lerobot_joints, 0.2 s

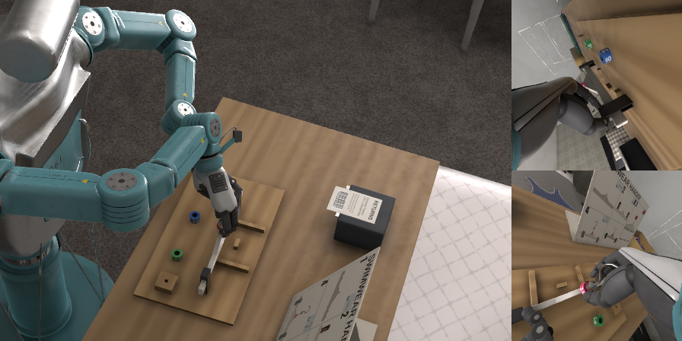R joints 107 -2 -101 83 71 -105 134, 523 -1 112, 0 1 -100, 63 -78 -1, 30, tips 15 24 124, 24 70 126, 7 69 125. L joints 54 55 -74 129 -8 -36 -9, 515 114 75, 93 1 -37, -1 100 1, 10, tips 19 -29 124, 18 -64 125, 6 -45 63. Torso joints 231. Base. Camera 848 -1118 1584, -15 65 -74, 95 29 6
{"right_j1.pos": 107.2, "right_j2.pos": -2.3, "right_j3.pos": -101.3, "right_j4.pos": 82.9, "right_j5.pos": 71.4, "right_j6.pos": -105.3, "right_j7.pos": 133.7, "right_grip.pos": 32, "right_thumb_x.pos": 15.1, "right_thumb_y.pos": 24.1, "right_thumb_z.pos": 124.3, "right_index_x.pos": 23.8, "right_index_y.pos": 69.6, "right_index_z.pos": 125.7, "right_middle_x.pos": 6.6, "right_middle_y.pos": 69.5, "right_middle_z.pos": 125.4, "left_j1.pos": 53.8, "left_j2.pos": 55.0, "left_j3.pos": -74.2, "left_j4.pos": 129.2, "left_j5.pos": -7.6, "left_j6.pos": -35.6, "left_j7.pos": -9.0, "left_grip.pos": 10, "left_thumb_x.pos": 18.6, "left_thumb_y.pos": -29.3, "left_thumb_z.pos": 123.8, "left_index_x.pos": 18.5, "left_index_y.pos": -63.6, "left_index_z.pos": 125.0, "left_middle_x.pos": 6.0, "left_middle_y.pos": -44.9, "left_middle_z.pos": 63.0, "t1.pos": 231.3, "forward.pos": 0.0, "left.pos": 0.0, "turn_left.pos": 0.0}

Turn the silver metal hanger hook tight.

{"right_j1.pos": 109.8, "right_j2.pos": 6.9, "right_j3.pos": -103.6, "right_j4.pos": 97.8, "right_j5.pos": 63.0, "right_j6.pos": -90.8, "right_j7.pos": 114.4, "right_grip.pos": 32, "right_thumb_x.pos": 15.3, "right_thumb_y.pos": 23.8, "right_thumb_z.pos": 124.3, "right_index_x.pos": 23.7, "right_index_y.pos": 69.5, "right_index_z.pos": 125.8, "right_middle_x.pos": 6.6, "right_middle_y.pos": 70.0, "right_middle_z.pos": 125.3, "left_j1.pos": 53.7, "left_j2.pos": 54.7, "left_j3.pos": -74.4, "left_j4.pos": 128.7, "left_j5.pos": -7.5, "left_j6.pos": -35.3, "left_j7.pos": -9.0, "left_grip.pos": 0, "left_thumb_x.pos": 23.7, "left_thumb_y.pos": -57.9, "left_thumb_z.pos": 112.0, "left_index_x.pos": 20.0, "left_index_y.pos": -36.2, "left_index_z.pos": 112.9, "left_middle_x.pos": 6.0, "left_middle_y.pos": -45.0, "left_middle_z.pos": 63.0, "t1.pos": 231.8, "forward.pos": -0.1, "left.pos": 0.0, "turn_left.pos": 0.0}
